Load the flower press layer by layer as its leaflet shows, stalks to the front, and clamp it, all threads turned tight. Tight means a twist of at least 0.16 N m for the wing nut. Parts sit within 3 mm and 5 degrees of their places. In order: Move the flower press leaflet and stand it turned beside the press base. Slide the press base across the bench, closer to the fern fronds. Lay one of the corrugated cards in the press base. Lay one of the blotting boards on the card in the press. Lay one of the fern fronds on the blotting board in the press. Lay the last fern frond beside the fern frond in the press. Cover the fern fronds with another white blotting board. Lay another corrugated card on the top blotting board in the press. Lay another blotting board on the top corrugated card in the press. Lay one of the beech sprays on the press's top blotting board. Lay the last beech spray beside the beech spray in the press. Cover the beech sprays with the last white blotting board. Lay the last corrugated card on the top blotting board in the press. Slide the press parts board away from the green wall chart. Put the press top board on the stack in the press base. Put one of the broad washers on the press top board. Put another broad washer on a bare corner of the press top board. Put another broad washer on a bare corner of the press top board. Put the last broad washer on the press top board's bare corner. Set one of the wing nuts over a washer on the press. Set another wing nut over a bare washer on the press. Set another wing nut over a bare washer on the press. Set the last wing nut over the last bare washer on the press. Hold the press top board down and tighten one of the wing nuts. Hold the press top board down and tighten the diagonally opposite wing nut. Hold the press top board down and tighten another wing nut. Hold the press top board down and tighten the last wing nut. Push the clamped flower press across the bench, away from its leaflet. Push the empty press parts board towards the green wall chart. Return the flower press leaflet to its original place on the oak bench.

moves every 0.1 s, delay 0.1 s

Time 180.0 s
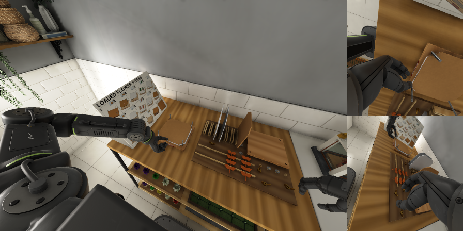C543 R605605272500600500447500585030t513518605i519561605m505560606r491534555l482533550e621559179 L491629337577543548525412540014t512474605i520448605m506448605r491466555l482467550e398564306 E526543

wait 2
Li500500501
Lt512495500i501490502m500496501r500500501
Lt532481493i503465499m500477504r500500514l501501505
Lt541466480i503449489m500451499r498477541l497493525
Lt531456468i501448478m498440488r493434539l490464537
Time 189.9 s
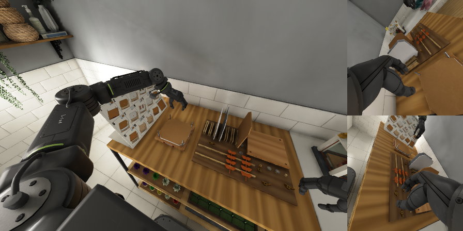C543 R605605272500600500447500585030t513518605i519561605m505560606r491534555l482533550e621559179 L513597372511598517404506526036t513485605i520436606m505436606r491466555l482468550e430555329 E526543

L573480488513506498500t500494500i500506500m500505500e549489513
L576496488514507498500i500504500m500504500e555494511
L577507488515507498500t500498499i500503499m500502499e560496508
L576514488515507498500t500492497i499506498m500506498r500500499l500499499
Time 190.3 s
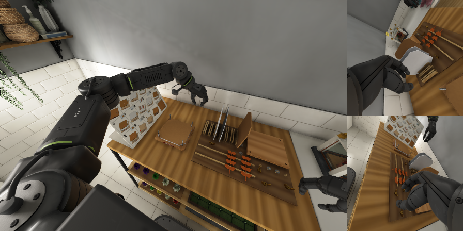C543 R605605272500600500447500585030t513518605i519561605m505560606r491534555l482533550e621559179 L540591369514594531406503534020t513477605i520445606m505445606r491466555l482468550e449553333 E526543

L571515488514506498500t500498499i500501499m500501499r500499500l500499500
L556512490511505499500t500493498i500503499m500503499r500500499l501499499
L539508493508504499500t501489497i499505499m500505498r500500497l501500498
L520504496505502499500t501485495i499507498m500507497l501500498
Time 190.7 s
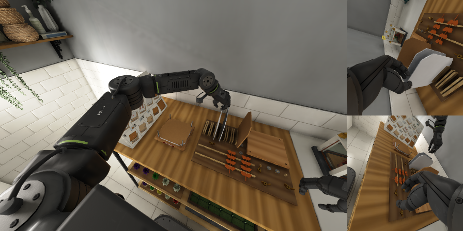C543 R605605272500600500447500585030t513518605i519561605m505560606r491534555l482533550e620559179 L564595365518588543409498541010t513471603i520449604m505449604r492466555l482467549e467554333 E526543

Lt499506502i501496501m500497501r500500501l500500501
Lt499511504i501493502m500494503r500500502
hold
Lr500500501
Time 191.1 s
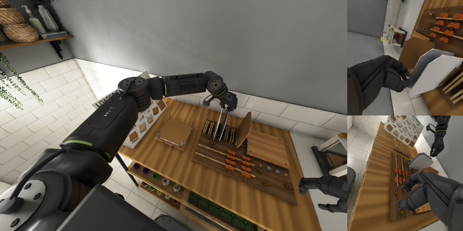C543 R605605272500600500447500585030t513518605i519561605m505560606r491534555l482533550e621559179 L568596365519587546409497542012t513472604i520448605m505448605r492466555l482467549e469554332 E526543

hold
hold
L497500500
hold
hold
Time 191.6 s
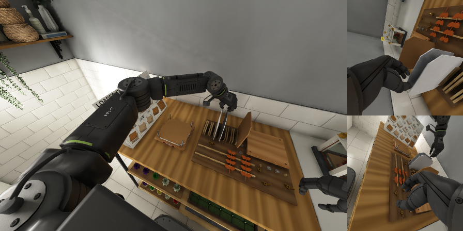C543 R605605272500600500447500585030t513518605i519561605m505560606r491534555l482533550e621559179 L567596365519587546409497542016t513475605i520446605m505447605r492466555l482467550e469554332 E526543

hold
L494502501499500497500
L490505503498500495500
L490512503498500495500
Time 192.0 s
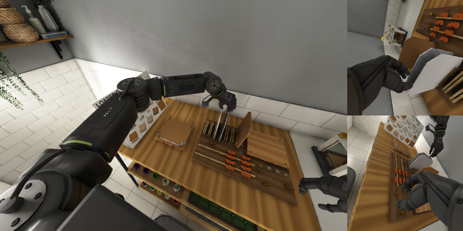C543 R605605272500600500447500585030t513518605i519561605m505560606r491534555l482533550e621559179 L566597366521587545409500542016t513475605i520446605m505447605r492466555l482467550e467556333 E526543

L494517502
L497519500e501508500
L499516499
L499510498
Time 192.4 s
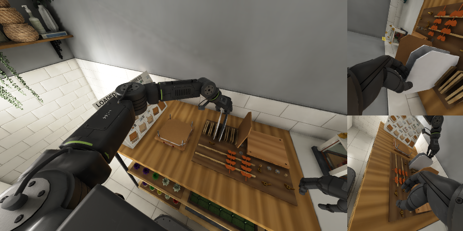C543 R605605272500600500447500585030t513518605i519561605m505560606r491534555l482533550e621559179 L565603366523587544409503542016t513475605i520446605m505447605r492466555l482467550e465559333 E526543

hold
hold
hold
Lt500497500i500503500m500503500
Lt500494500i500505500m500505500
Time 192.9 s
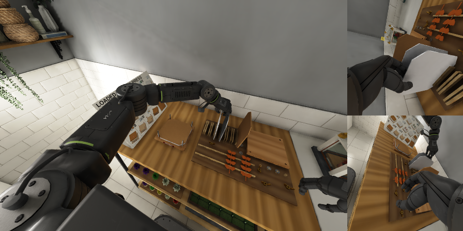C543 R605605272500600500447500585030t513518605i519561605m505560606r491534555l482533550e621559179 L565604366523587544409503542015t513474605i520447605m505447605r492466555l482467550e465560333 E526543

Li500505500m500505500
Lt500495500i500505500m500506500
Lt500495500i500505500m500505500
Lt500495500i500506500m500506500
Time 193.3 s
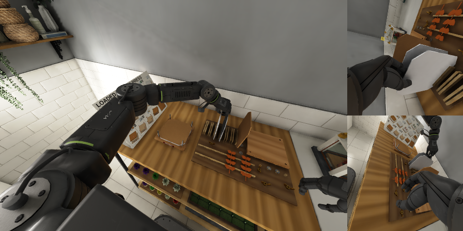C543 R605605272500600500447500585030t513518605i519561605m505560606r491534555l482533550e621559179 L565604366523587544409503542002t513468605i520453606m505454606r492466555l482467550e465560333 E526543

Lt500495500i500505500
Lt501492497i499503498m500504498
Lt502484493i498506496m499506495r500500498l500500498
Lt503479489i498508495m499509493
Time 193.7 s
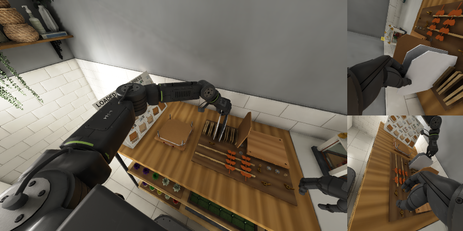C543 R605605272500600500447500585030t513518605i519561605m505560606r491534555l482533550e621559179 L565604366523587544409503542000t513466605i520455605m505456606r492466555l482467549e465560333 E526543

Lt502480490m499509494r500500497l501500498
Lt502481491i498510496m499511495l501500498
Lr500500498
Lr500500498l500500498
L498497500
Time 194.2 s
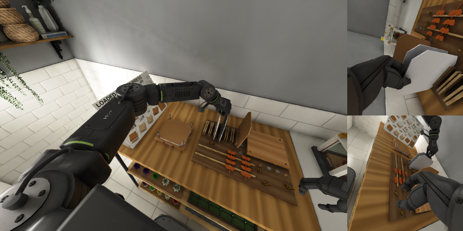C543 R605605272500600500447500585030t513518605i519561605m505560606r491534555l482533550e621559179 L565604366523587544409503542000t513465604i521456605m506456605r492466551l482467546e465560333 E526543

L498492500r500500498l500500498
L499480500
L499464499r500500498l500499498
L499446499
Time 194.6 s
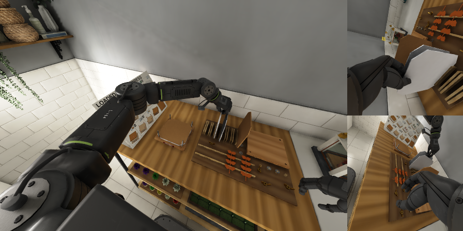C543 R605605272500600500447500585030t513518605i519561605m505560606r491534555l482533550e621559179 L565598366523587544409503542000t513465604i521456605m506456605r492467549l482466544e465557333 E526543

L498432499e503469499
L497425499r500499499l500499499e504464497
L495426498501502500500e505464496
L490441496505505502500
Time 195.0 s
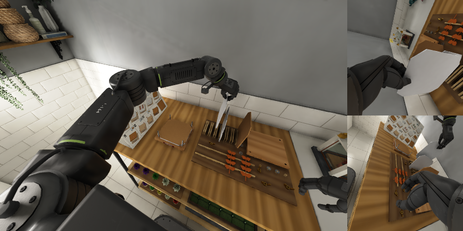C543 R605605272500600500447500585030t513518605i519561605m505560606r491534555l482533550e621559179 L565574366524587544410503543000t513465604i521456605m506456605r492466548l482465543e466545332 E526543

L481464493511509504500
L471492491517514506500r500499499
L462514489522518507500
L457529488524521508500
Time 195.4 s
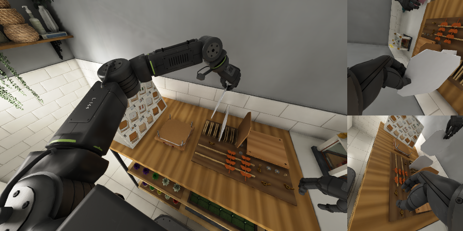C543 R605605272500600500447500585030t513518605i519561605m505560606r491534555l482533550e621559179 L556567364526579556417488555000t513465604i521456605m506456605r492465547l482465543e457541332 E526543

L455536487525523509500
L455537486526523510500e456512497
L456537486526523510500e456510494
L455538486526523510500
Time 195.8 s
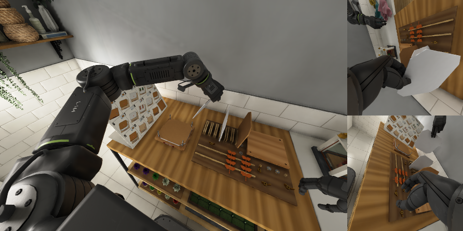C543 R605605272500600500447500585030t513518605i519561605m505560606r491534555l482533550e621559179 L541578360536561570438460567000t513465604i521456605m506456605r492465547l482465543e440546331 E526543

L455538487525523510500
L454538487525523510500
L454537488526522510500
L455537488526522510500
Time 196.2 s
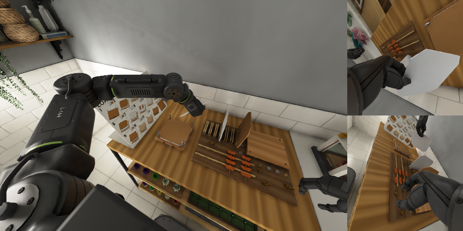C543 R605605272500600500447500585030t513518605i519561605m505560606r491534555l482533550e621559179 L526591356551542575463432563000t513465604i521456605m506456605r492465547l482465543e424551326 E526543

L455537488526522510500
L455536488526523510500
L455536488526522510500
L456535489525522510500
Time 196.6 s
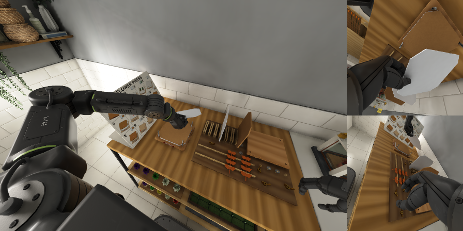C543 R605605272500600500447500585030t513518605i519561605m505560606r491534555l482533550e621559179 L510604351567525570488411544000t513465604i521456605m506456605r492465547l482465543e409557317 E526543

L458533490524521509500
L464528491520518508500
L473521493515513506500
L483513495510508504500
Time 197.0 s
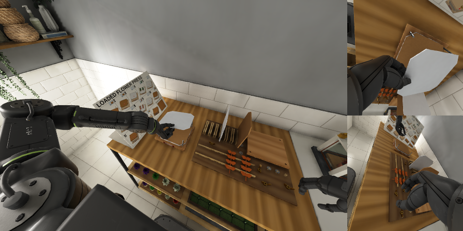C543 R605605272500600500447500585030t513518605i519561605m505560606r491534555l482533550e621559179 L498614348580516558505402520000t513465604i521456605m506456605r492465547l482465543e399559307 E526543

Lt503481492m498511494r499499500
hold
hold
hold
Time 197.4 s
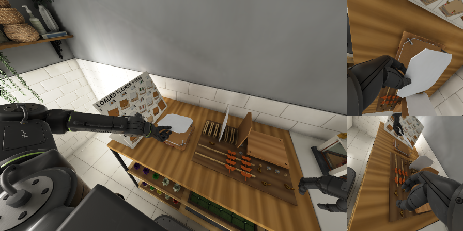C543 R605605272500600500447500585030t513518605i519561605m505560606r491534555l482533550e621559179 L496616348582515556507401515000t514466604i521456605m502459604r491464547l482465543e397560306 E526543

Lt502479491m503508495
hold
L500499499
Lt500479491i496510496m498507496
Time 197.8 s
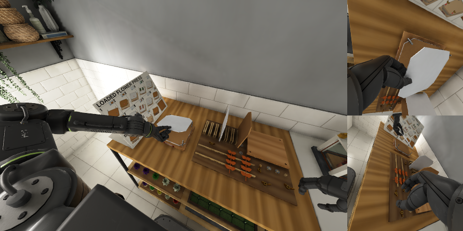C543 R605605272500600500447500585030t513518605i519561605m505560606r491534555l482533550e621559179 L496616348581515556507401515000t515466605i521456605m507458605r491464547l482465543e397560306 E526543

hold
hold
L501502499504502501500
L501505500507503503500
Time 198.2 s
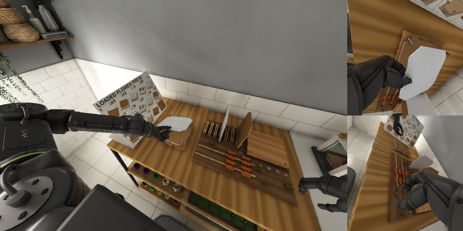C543 R605605272500600500447500585030t513518605i519561605m505560606r491534555l482533550e621559179 L496616348582514556508401514000t515466604i519455606m507458605r491464547l482465543e398560306 E526543

L502510500510503504500
L502516500511503504500t499480491
L501523500508502503500
L500528500
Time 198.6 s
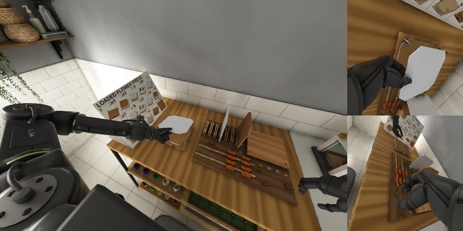C543 R605605272500600500447500585030t513518605i519561605m505560606r491534555l482533550e621559179 L497621348583512554513401502000t515466604i519455606m507458605r491464547l482465543e400563308 E526543

L499527500502501501500
L500523499t498480491
L500517500501500500500
L500511500
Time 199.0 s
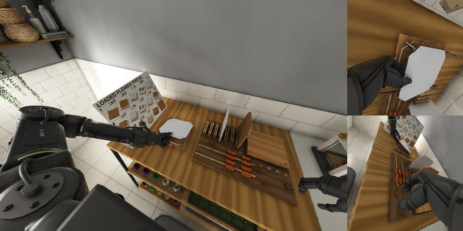C543 R605605272500600500447500585030t513518605i519561605m505560606r491534555l482533550e621559179 L497630348584511554513401500000t515466604i519455606m507458605r491464547l482465543e402566310 E526543

L500505500501500499500
hold
hold
L500500500t497480491
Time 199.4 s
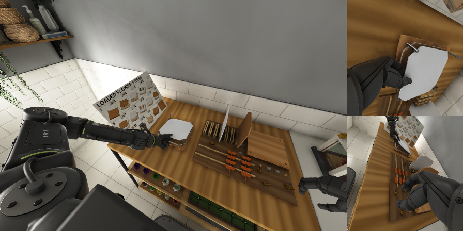C543 R605605272500600500447500585030t513518605i519561605m505560606r491534555l482533550e621559179 L497632348584510554512401499000t514465604i519455606m507458605r491464547l482465543e402567310 E526543

hold
L500500500500500501500
L500499500501500504500
L500498500501500507500e506496506
L500498500501500508500
L500499500501500509500
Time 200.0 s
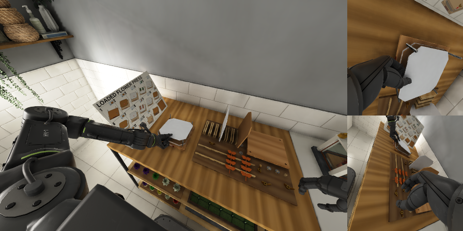C543 R605605272500600500447500585030t513518605i519561605m505560606r491534555l482533550e621559179 L497632348583514554518402499000t514465604i519455606m507458605r491464547l482465543e404566312 E526543

hold
hold
hold
hold
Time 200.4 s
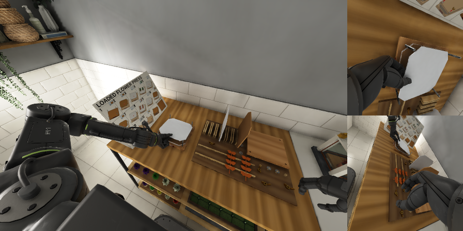C543 R605605272500600500447500585030t513518605i519561605m505560606r491534555l482533550e621559179 L497632349582519554524403498000t514466604i519455606m507458605r491464547l482465543e404566313 E526543

L500498499
L500497499
L499498499500499500500t496480491i499510496
L498499498
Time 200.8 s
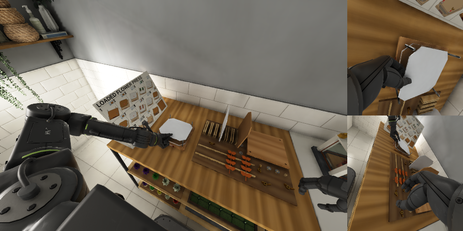C543 R605605272500600500447500585030t513518605i519561605m505560606r491534555l482533550e621559179 L497631348582519554524403498000t514466604i519455606m507458605r491464547l482465543e404565313 E526543

L498500498
hold
Li498508496
hold
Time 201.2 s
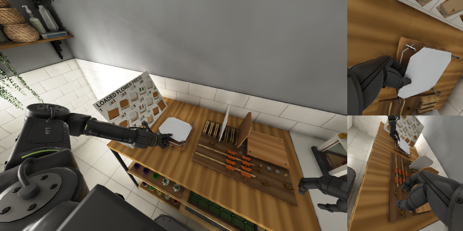C543 R605605272500600500447500585030t513518605i519561605m505560606r491534555l482533550e621559179 L497631348581519555524403498000t514466604i520455605m507457605r491464547l482465543e404566312 E526543

hold
Lt498490496i499504499m498504498
Lt500501500i500501500m500501500
Li500499500m500499500
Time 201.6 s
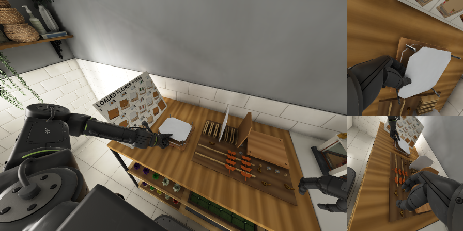C543 R605605272500600500447500585030t513518605i519561605m505560606r491534555l482533550e621559179 L497631348581519555524403498000t514466605i520454606m507457605r491464547l482465543e404566312 E526543

Lt500502500i500499500m501498500
Lt499501500i500498500
Lt499502500i500498500m501497500
Lt499506500i500494500m500493500r500502502l500501503
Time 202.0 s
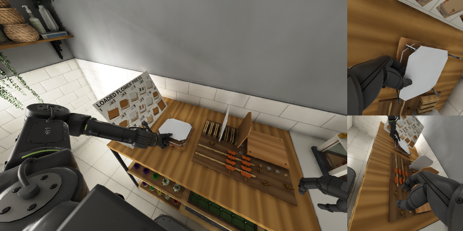C543 R605605272500600500447500585030t513518605i519561605m505560606r491534555l482533550e621559179 L497631348581519555524403498003t514469605i520452606m508454605r491464547l482465543e404566312 E526543

Lt499505500m499493500r501503503
Lm499495500r500501505l501502505
Lm499497501r500500503l500500503
Lm499497501r500500502
